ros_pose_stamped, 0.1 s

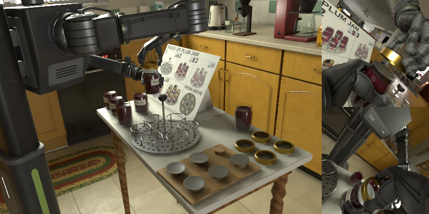R 467 -60 252, 1 17 -98, -77 63 10, 62, tips 13 6 105, 18 80 107, 3 79 105, -10 77 102, -23 78 91. L 462 -65 176, -63 -75 -17, -76 65 -3, 58, tips 12 1 105, 17 -69 105, 3 -70 106, -11 -72 102, -24 -73 91. Base. Camera -354 -848 532, 68 62 -39, 65 -75 -7
right_pose: {position: {x: 0.4668, y: -0.0596, z: 0.2524}, orientation: {x: -0.423, y: 0.902, z: 0.077, w: 0.041}}
right_gripper: {position: 0.0615}
right_thumb: {thumb_x: 0.0129, thumb_y: 0.0056, thumb_z: 0.1051}
right_index: {index_x: 0.0177, index_y: 0.0802, index_z: 0.1069}
right_middle: {middle_x: 0.0034, middle_y: 0.0794, middle_z: 0.1051}
right_ring: {ring_x: -0.0103, ring_y: 0.0768, ring_z: 0.1024}
right_little: {little_x: -0.0233, little_y: 0.0781, little_z: 0.0906}
left_pose: {position: {x: 0.4616, y: -0.0649, z: 0.1762}, orientation: {x: 0.313, y: -0.698, z: 0.280, w: 0.579}}
left_gripper: {position: 0.0582}
left_thumb: {thumb_x: 0.0125, thumb_y: 0.0012, thumb_z: 0.1049}
left_index: {index_x: 0.0169, index_y: -0.0692, index_z: 0.1051}
left_middle: {middle_x: 0.0030, middle_y: -0.0699, middle_z: 0.1059}
left_ring: {ring_x: -0.0112, ring_y: -0.0718, ring_z: 0.1023}
left_little: {little_x: -0.0240, little_y: -0.0725, little_z: 0.0913}
base: {forward: 0.0000, left: 0.0000, turn_left: 0.000}

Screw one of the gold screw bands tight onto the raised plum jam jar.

right_pose: {position: {x: 0.4673, y: -0.0614, z: 0.2457}, orientation: {x: -0.419, y: 0.903, z: 0.080, w: 0.044}}
right_gripper: {position: 0.0469}
right_thumb: {thumb_x: 0.0124, thumb_y: 0.0207, thumb_z: 0.1042}
right_index: {index_x: 0.0175, index_y: 0.0773, index_z: 0.1078}
right_middle: {middle_x: 0.0040, middle_y: 0.0692, middle_z: 0.1044}
right_ring: {ring_x: -0.0103, ring_y: 0.0765, ring_z: 0.1025}
right_little: {little_x: -0.0227, little_y: 0.0782, little_z: 0.0904}
left_pose: {position: {x: 0.4616, y: -0.0646, z: 0.1769}, orientation: {x: 0.314, y: -0.699, z: 0.280, w: 0.579}}
left_gripper: {position: 0.0435}
left_thumb: {thumb_x: 0.0121, thumb_y: -0.0379, thumb_z: 0.1029}
left_index: {index_x: 0.0172, index_y: -0.0438, index_z: 0.1001}
left_middle: {middle_x: 0.0038, middle_y: -0.0570, middle_z: 0.1034}
left_ring: {ring_x: -0.0108, ring_y: -0.0642, ring_z: 0.1021}
left_little: {little_x: -0.0229, little_y: -0.0640, little_z: 0.0922}
base: {forward: 0.0000, left: 0.0001, turn_left: 0.000}
